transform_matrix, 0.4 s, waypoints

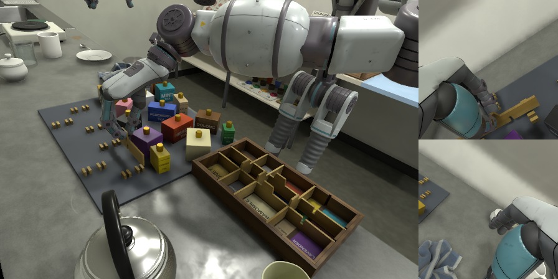R 591 -572 1164, 0 0 -100, 100 0 0, 119, tips 21 -14 152, 30 130 154, 6 130 155. L 819 -24 994, 10 0 -100, -100 -1 -10, 0, tips 21 -47 153, 34 -67 154, 9 -68 154. Base. Camera 1029 478 1339, -57 -59 -56, -76 64 10
right matrix: 0.001 1.000 0.002 0.591 1.000 -0.001 0.000 -0.572 0.000 0.002 -1.000 1.164; gripper: 0.119; thumb: 0.021 -0.014 0.152; index: 0.030 0.130 0.154; middle: 0.006 0.130 0.155
left matrix: 0.007 -0.995 0.097 0.819 -1.000 -0.006 0.004 -0.024 -0.003 -0.097 -0.995 0.994; gripper: 0.000; thumb: 0.021 -0.047 0.153; index: 0.034 -0.067 0.154; middle: 0.009 -0.068 0.154
base: 0.000 0.000 0.000

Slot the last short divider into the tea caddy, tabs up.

right matrix: 0.000 1.000 0.001 0.591 1.000 0.000 -0.001 -0.572 -0.001 0.001 -1.000 1.163
left matrix: -0.042 -0.994 0.096 0.803 -0.999 0.042 0.001 0.005 -0.005 -0.096 -0.995 1.041; thumb: 0.022 -0.055 0.150; index: 0.033 -0.064 0.153; middle: 0.008 -0.065 0.153
